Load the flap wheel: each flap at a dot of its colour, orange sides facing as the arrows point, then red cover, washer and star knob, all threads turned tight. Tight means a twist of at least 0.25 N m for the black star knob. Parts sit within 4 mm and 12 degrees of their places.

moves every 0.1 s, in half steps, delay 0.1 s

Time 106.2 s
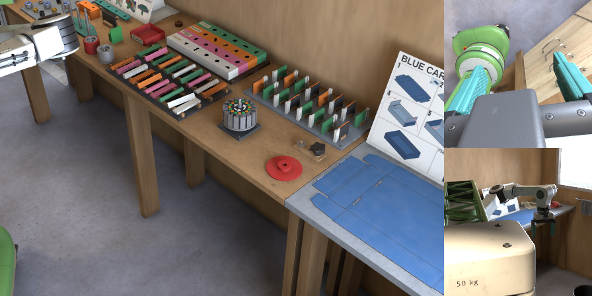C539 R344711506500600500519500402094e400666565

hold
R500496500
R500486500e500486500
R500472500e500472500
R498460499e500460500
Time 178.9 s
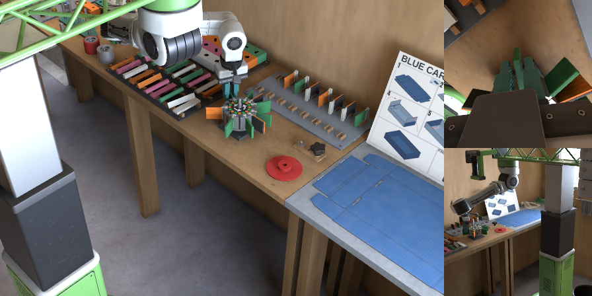C539 R505767640497600509594500535018e426691626

R500484500
R500468500
R508458503498504499500
R519460511498512499506
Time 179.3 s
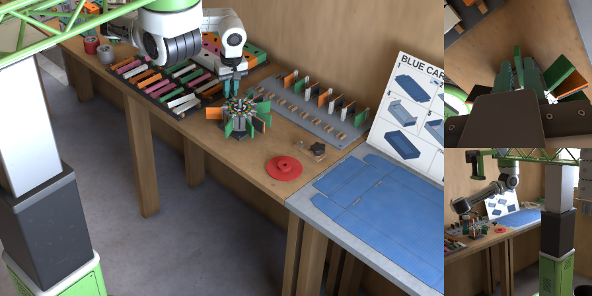C539 R505762640497600508594500535018e426690626

R537474524497526500500
R556490539497538500500e555482533
R578500552497550500500e573484539
R595500564496562499500e592486540
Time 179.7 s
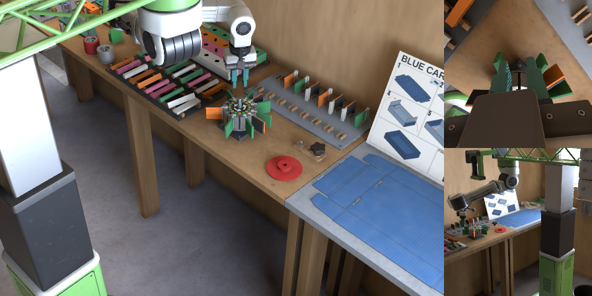C539 R514758646499600507599500514024e432686631

R604500568496568499500e604490536
R606500569496570499500e610490531
R604500571497570500500e616492523
R601504568497568500500e622498514
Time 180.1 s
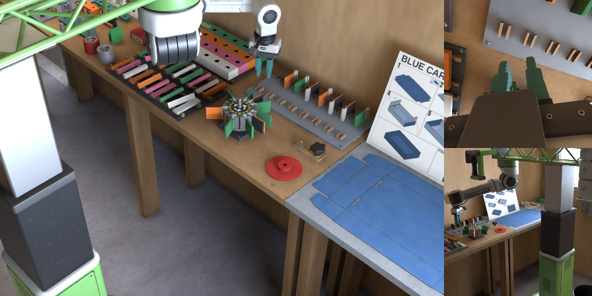C539 R536758660501600503594500465024e454683639

R588518559497560500500e614506504
R570534547499548502500e598512496
R548534533502534501500
R528526519502520501500
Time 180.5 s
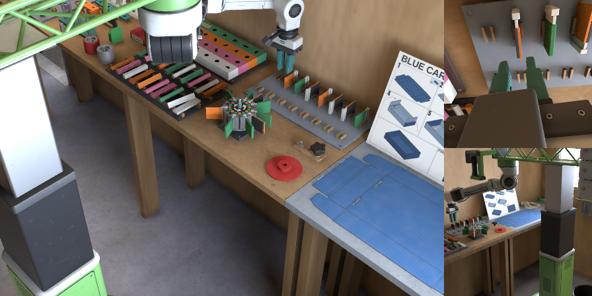C539 R553763672500600500573500432024e477684640

R510514510500510500500
hold
hold
hold
hold
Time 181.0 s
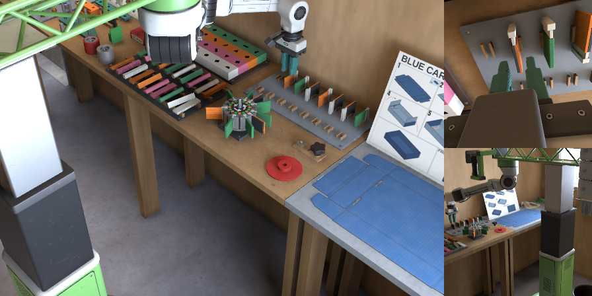C539 R555765674500600500568500427024e484686639

R500522500
R500542500
R501542498
R500526500500500500476
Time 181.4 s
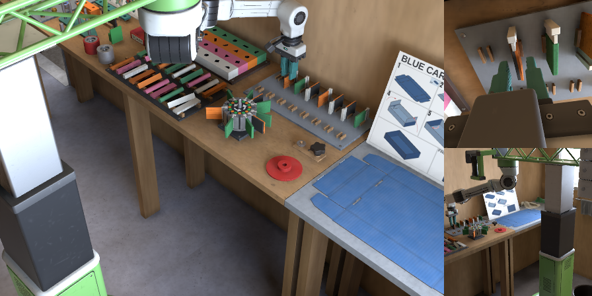C539 R555771674500600500568500427024e485688638

R500512500
hold
R500500500
hold
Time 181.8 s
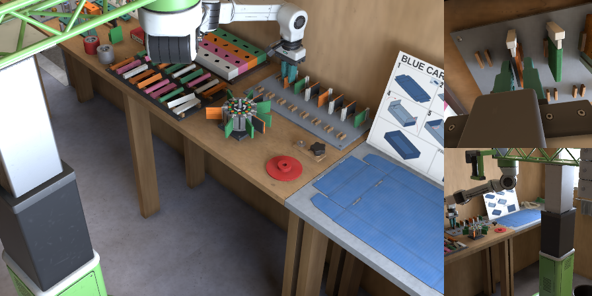C539 R556774674500600500568500427013e486690637

hold
R498496499
R498482499
R498460496
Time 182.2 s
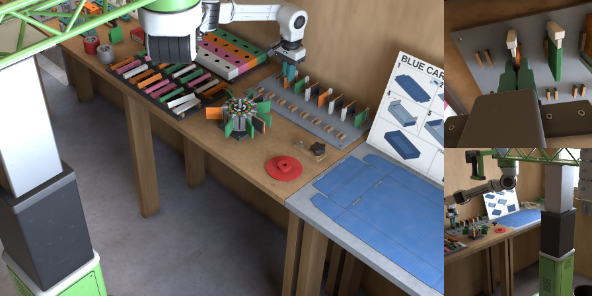C539 R555773674500600500568500427007e485690637

R489428485e466460518
R475404470e443446521
R453392448497500500500e420442520
R438396428e408446513
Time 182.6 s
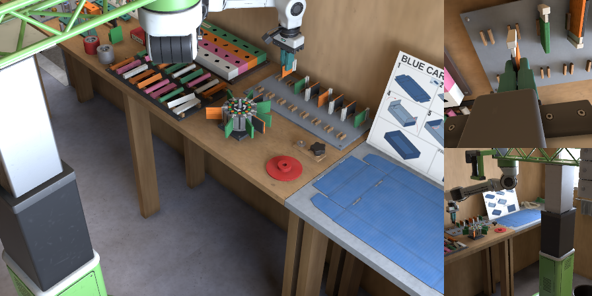C539 R552757669500600500568500427007e478683640

R421418411494500501500e396464503
R412448399e397476494
R410476395494500501500
R408492394493500503500
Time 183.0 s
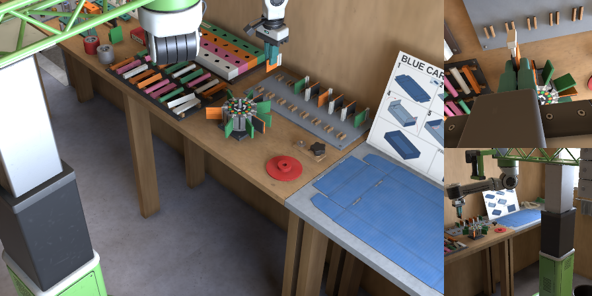C539 R536742651500600499568499427007e457674641

R408498394492500501500e406504473
R409500393
R409500393494500501500
R411502396494500501500e418506460
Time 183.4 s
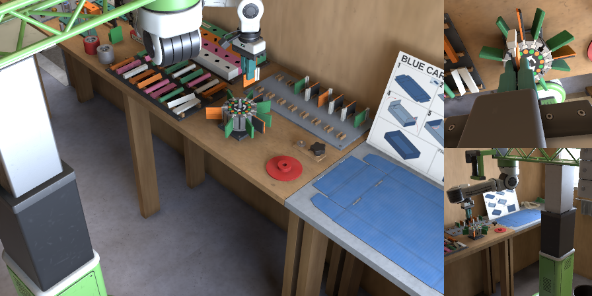C539 R517742628500600495568496427007e437675636

R417508405494500501500e422506458
R429516416e435510460
R447534436497500500500e452522464
R465550456497500500500e469532471
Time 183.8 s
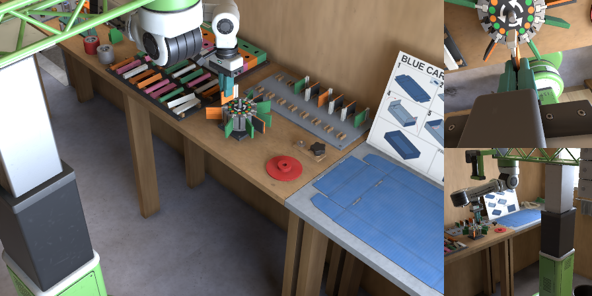C539 R501744610500600493568495427007e421676627

R482546477e485526482
R491532491
R498522499
R500518500
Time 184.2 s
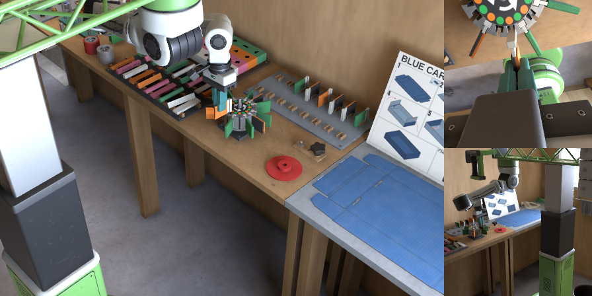C539 R497753606500600492568494427007e417681622

R500510503
R501504506
R500504510
R500504510
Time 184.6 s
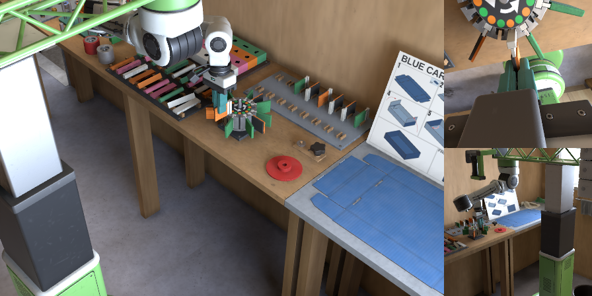C539 R497755606500600492568494427007e417683622

R500506503503498500500
R501512498507498500500
R502512497
hold
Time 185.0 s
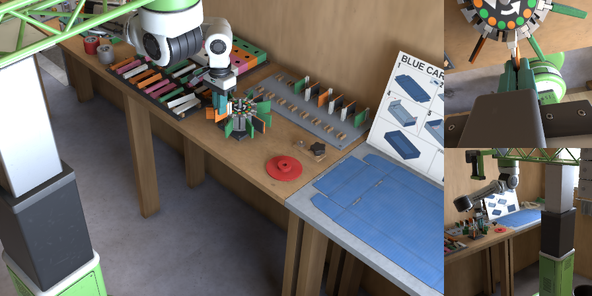C539 R497757606500600494568496427007e417683622

hold
R498512499506500499500
R500528497510500500500
R500536497508500499500
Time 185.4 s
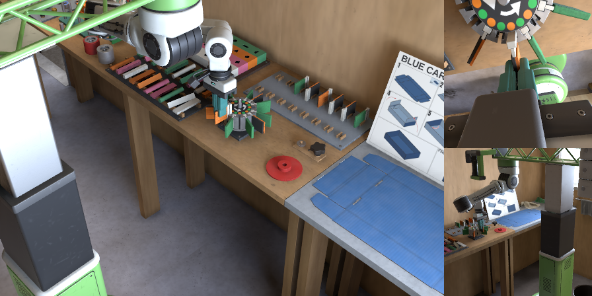C539 R497759606500600497568498427007e417684622

R500538497506500499500
R498532499
R500522500502500501511
R498512499
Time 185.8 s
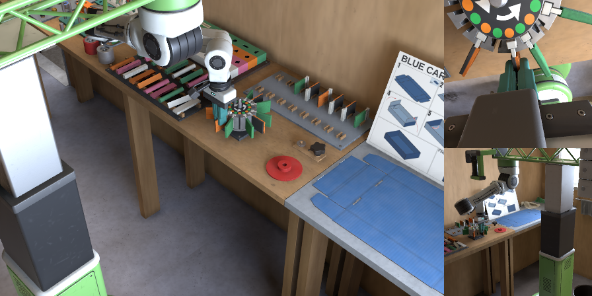C539 R497766606501600500568500427007e418689621

R498506499499500502500
hold
R500496500
R500482500
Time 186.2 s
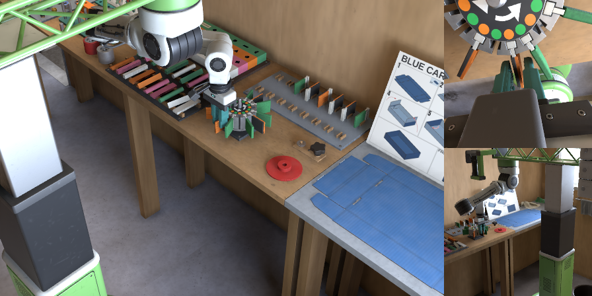C539 R497767606500600500568500427018e418689621

R502464501
R508440506
R517424514500500500506
R534436529501500498500e527464531
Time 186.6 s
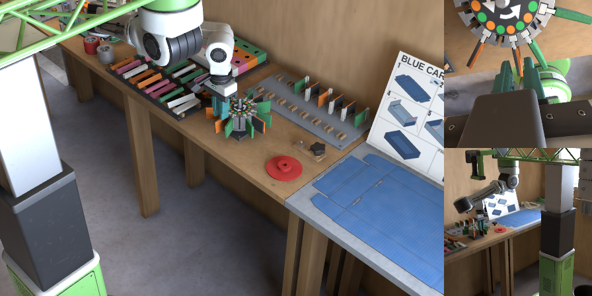C539 R498757607500600500569500427018e418686622

R551460546
R573482563501500498500
R587494575502500497500
R595498581
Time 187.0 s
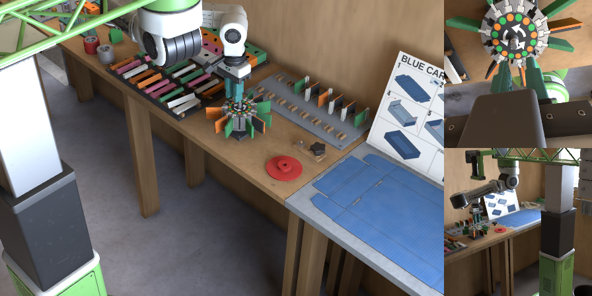C539 R510750617501600501569500427024e427681629

R598500583502500497500e585498535
R598500586505500496500e587494532
R597500585e587496526
R597502585503500495500e588500520
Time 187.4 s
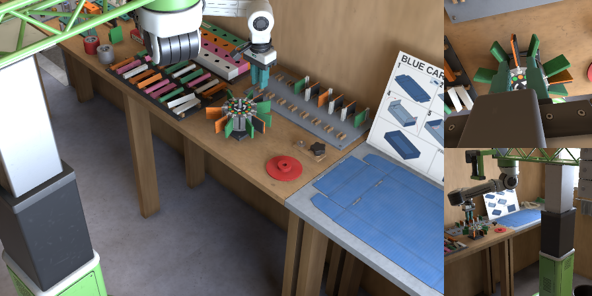C539 R531750635503600503569500427024e445681637

R598510586e592502515
R597526585505502496500
R592542581
R580556571504500498500
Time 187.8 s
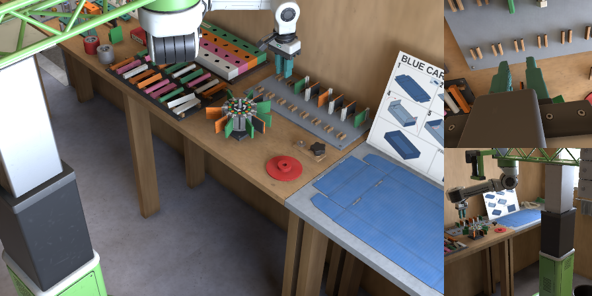C539 R551753653505600504568500427024e465682640

R565562558
R545550541504500498500e557520489
R526532526e530510492
R510514514e512504496
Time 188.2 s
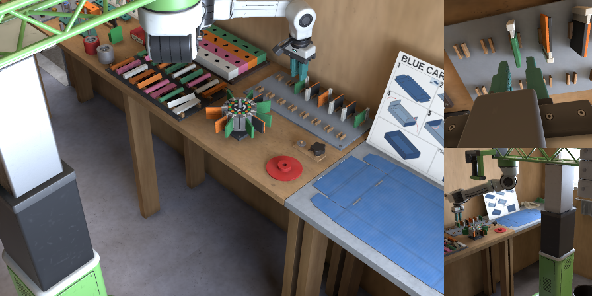C539 R563764664505600505568500427024e482688639

R502506504501500498500e503502500
hold
hold
hold
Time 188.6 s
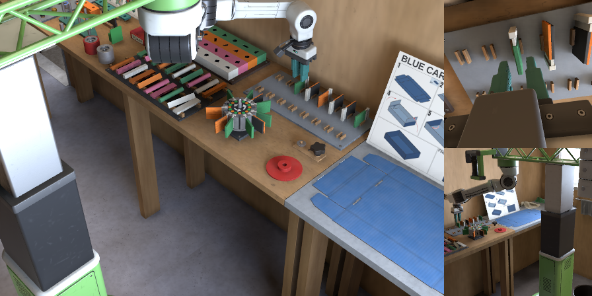C539 R564765665506600506568500427024e483688638

R500522500
R500542500
R501542498
R500526500500500500476
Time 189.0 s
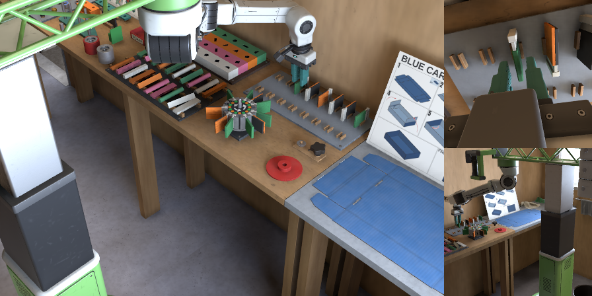C539 R564771665506600506568500427024e484691637

R500514500
hold
hold
hold
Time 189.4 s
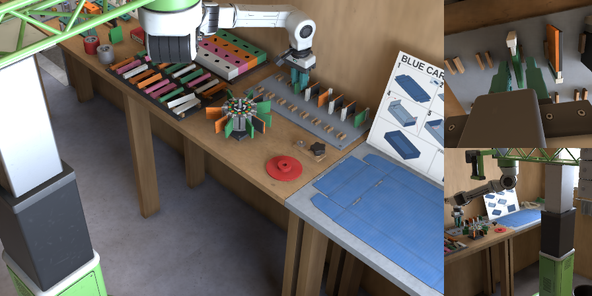C539 R564774665506600506568500427023e485693636

hold
hold
hold
R498496499
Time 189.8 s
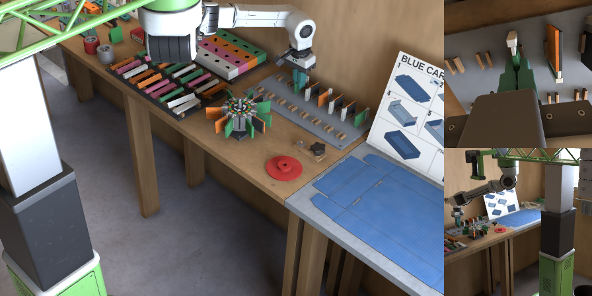C539 R564774665506600506568500427007e485693636

R498482499
R497464498500502500500
R486434492500506500500e471464517
R471414485500514500500e453452521
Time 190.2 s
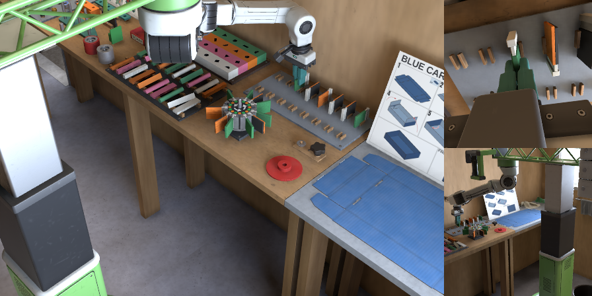C539 R564769664506600506567500426007e484691637

R448414473497526500500e429456518
R427432461496536502500e412468511
R405460451496544502500e396480503
R393482444494550501500e388490492
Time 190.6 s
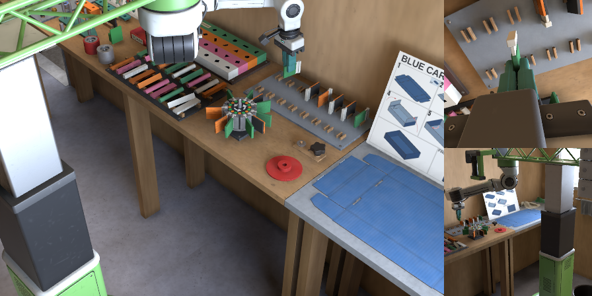C539 R552753658507600504551500414007e470682641

R385496441493554503500e385496483
R382500439495556504500e390494476
R382502439495558504500e393488471
R383500440495556504500e395484465
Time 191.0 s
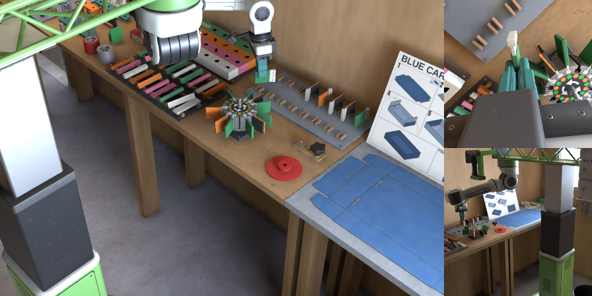C539 R528751646506600498514498401007e446681637

R385500441497556505500e401482460
R389500442497554505500e408478457
R402502451498546503500e419476458
R421502459498538503500
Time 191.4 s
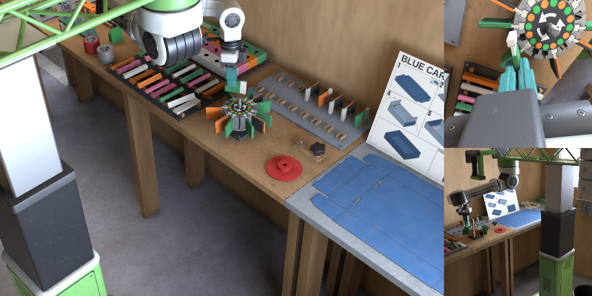C539 R504751634502600495476495403007e425677629

R445506471498526503500
R465512483499516502500
R485516494499508502500
R497516498
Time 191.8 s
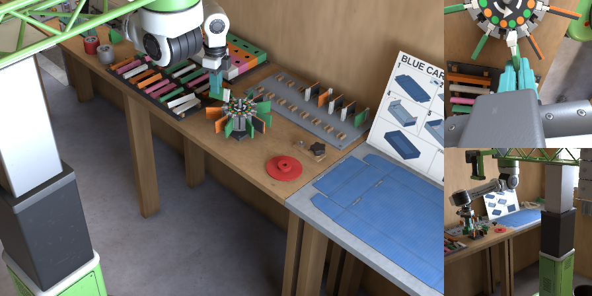C539 R494753628500600494459494409007e415674623

R504510501
R506504502
R508504503
R508502503
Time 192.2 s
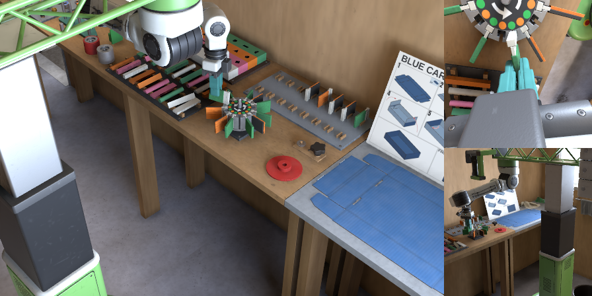C539 R494755629499600493459493409007e415675623

R502506501502500497500
R498510499503500492500
R497512498
hold
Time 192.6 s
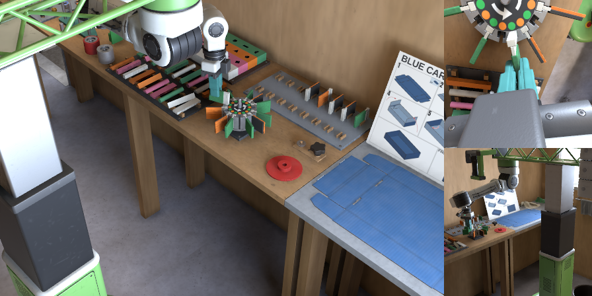C539 R494756629502600494458495409007e414676622

hold
hold
R498512499502498494500
R498526499504498491500
R498536499504500491500
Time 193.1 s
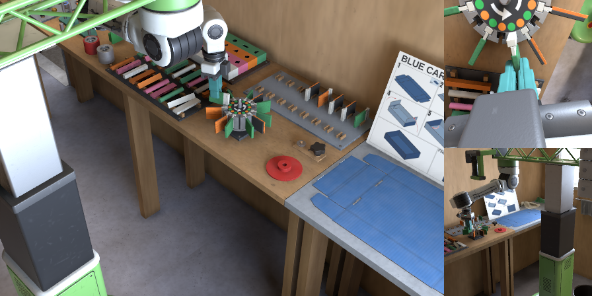C539 R494758628503600495459496409007e413678621

R497538500
R498532499501500498500
R500522500500500500511
R500512500500500500500
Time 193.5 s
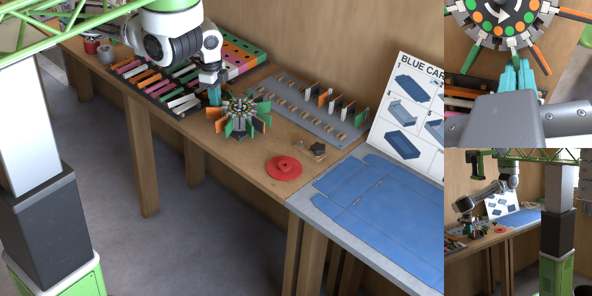C539 R494765628508600496459500409007e411683617

hold
hold
hold
hold
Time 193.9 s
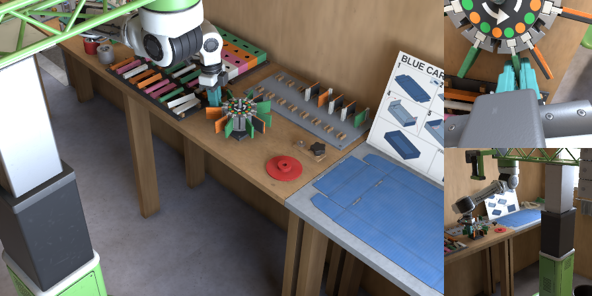C539 R494767628508600496459500409015e411684617

R500496500
R500482500
R500468500
R509460501500496500500
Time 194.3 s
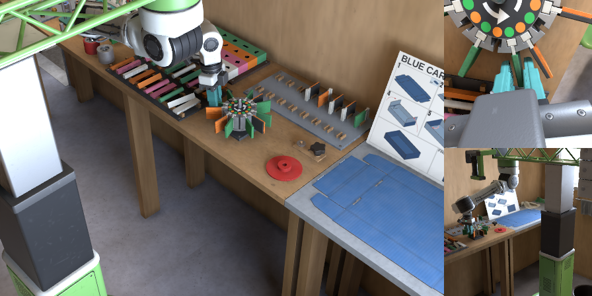C539 R494765628508600496459500409018e411683617

R520458507500492500506
R543474515498484499500
R564490523500474497500e551512536
R590500531500464497500e573522546
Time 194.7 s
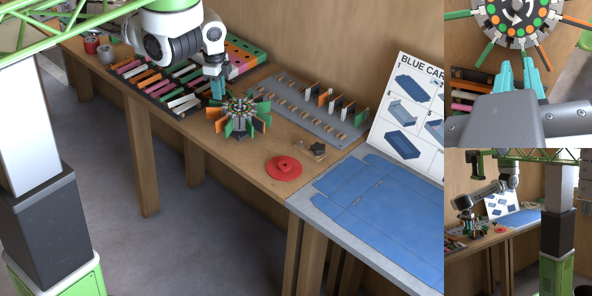C539 R498758630508600497465500406018e414681620

R607500539500456497500e590528549
R619500542501452496500e602532547
R621498543501452496500e605524542
R621498543501452496500
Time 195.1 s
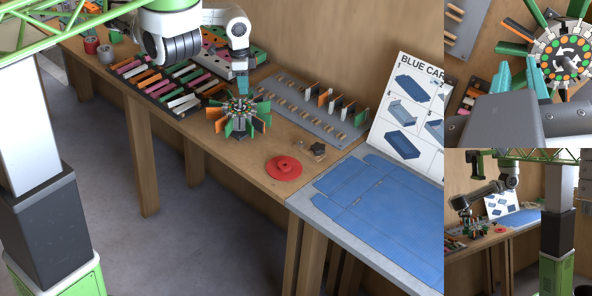C539 R520758638511599499494500400024e432686630

R622498546501452496500
R622500546502450497500
R620500545503450495500e618506517
R618502544503452495500e615500510
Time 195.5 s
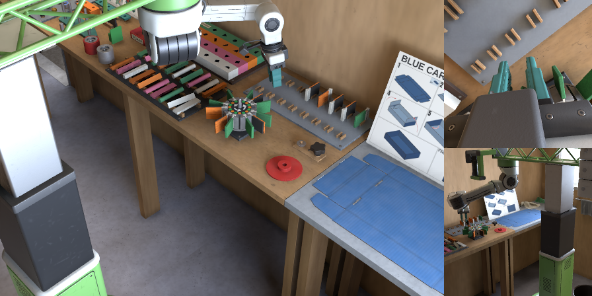C539 R545758648513599503529499404024e456690637

R614504546503454495500e618500502
R600518538502460497500e605506493
R580532532504466498500e588510486
R554534523504476498500
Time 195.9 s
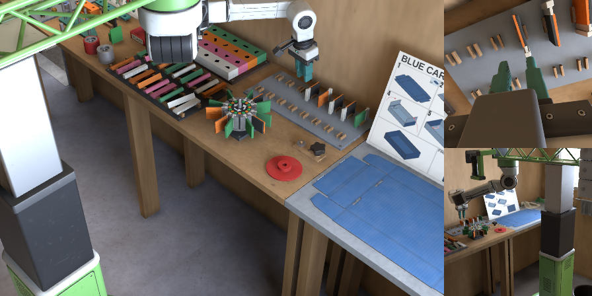C539 R569760656513599509559499419024e480691638

R534526514502486497500
R513514509
hold
R500498500
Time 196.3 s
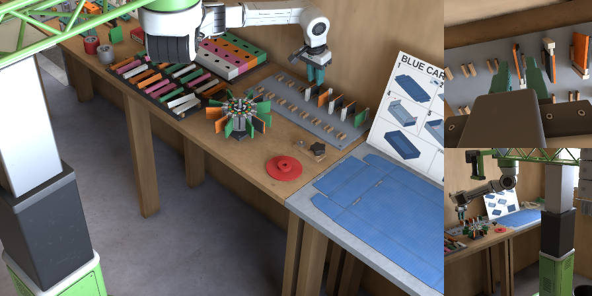C539 R577766660513599511568500427024e490693635

hold
hold
R500520500
R500540500
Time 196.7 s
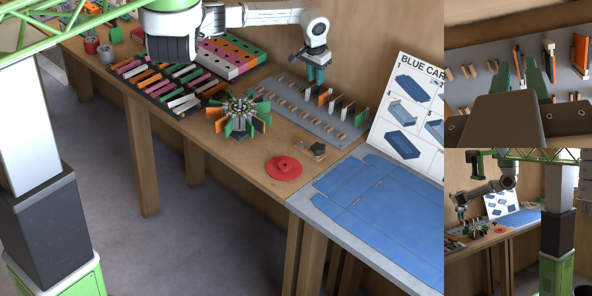C539 R577766660513598512568500427024e490693635

R501542498
R500526500502500501476
R500514500
hold
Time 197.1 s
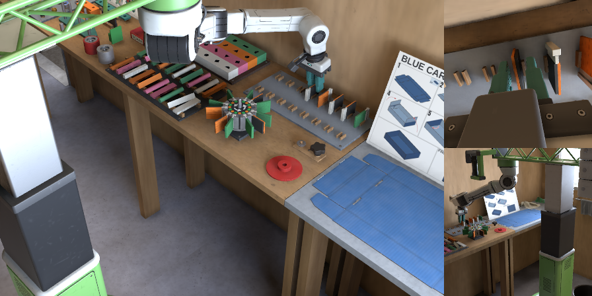C539 R577773660513598512568500427024e491697633

hold
hold
hold
hold
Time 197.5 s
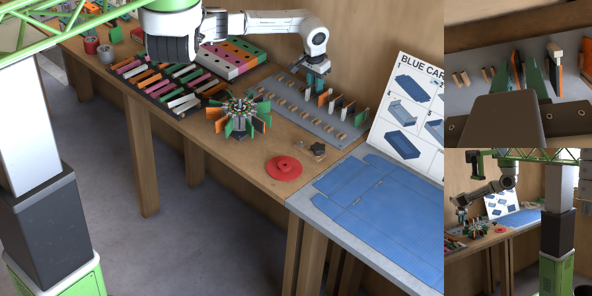C539 R577774660512598512568500427019e492697633

hold
hold
hold
R500496500
R498482499
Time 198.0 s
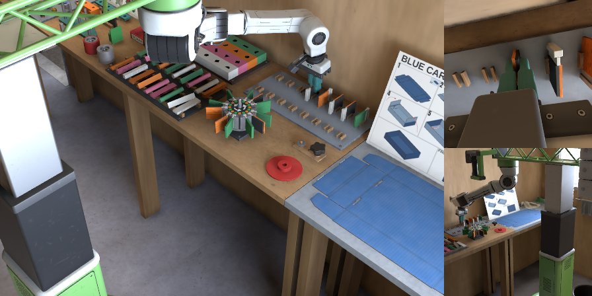C539 R577774660512598512568500427007e492697633

R496462499500498500500
R483432496500490500500e472466519
R468412490500480500500e456456525
R441414483500466500500e437462524
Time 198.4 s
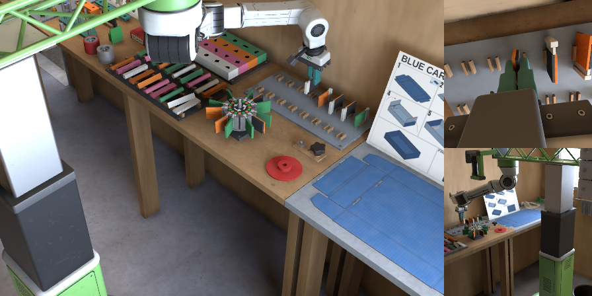C539 R575763659512598513572500430007e489693635

R417434476502452501500e421476518
R393462469503440502500e408492509
R379484464503432502500e403508498
R372496464503426502500e402516490
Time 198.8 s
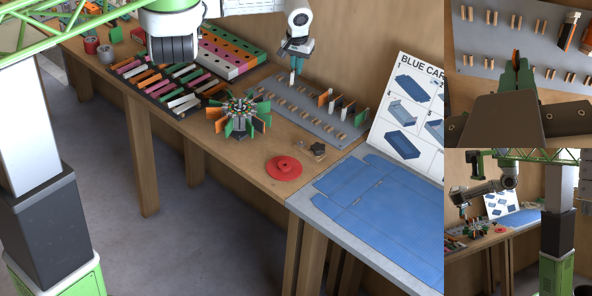C539 R556752654506598519592502461007e473688639

R368500461502424504500e405522482
R368502461502426504500e407524476
R369502460502426504500e407528469
R371502458500426503500e410506471
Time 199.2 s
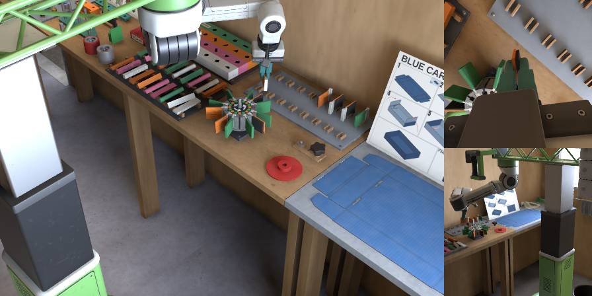C539 R529751646494598521599503513007e452692636

R375500459499428504500e414476479
R390500465499436504500e425468482
R410502471499448504500e438470484
R439506479499464504500e460472491
